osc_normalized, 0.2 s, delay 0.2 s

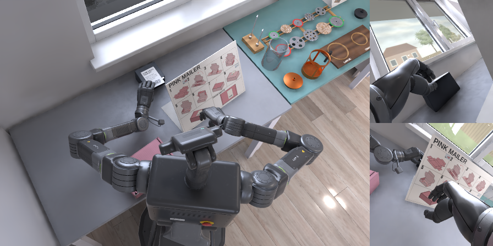R 374 -41 142, 5 19 -98, 84 52 14, 33, tips 15 23 124, 21 71 126, 4 71 126, -13 72 122, -28 74 109. L 579 233 79, 88 -7 -47, -47 4 -88, 7, tips 15 -36 124, 21 -60 125, 4 -56 125, -13 -58 121, -27 -59 109. Base. Camera -280 51 1428, 45 0 -89, 9 -99 5

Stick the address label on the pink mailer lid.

[0.000, 0.000, 0.000, 0.000, 0.000, 0.000, 0.29, 0.000, 0.000, 0.000, 0.000, 0.000, 0.000, 0.000, 0.000, 0.000, 0.000, 0.000, 0.000, 0.000, 0.000, 0.000, 0.000, 0.000, 0.000, 0.000, 0.000, 0.000, 1.00, 0.000, 0.020, 0.001, 0.000, 0.020, 0.000, 0.000, -0.017, -0.003, 0.000, 0.022, 0.000, 0.000, 0.000, 0.000, 0.000, 0.000, 0.000]
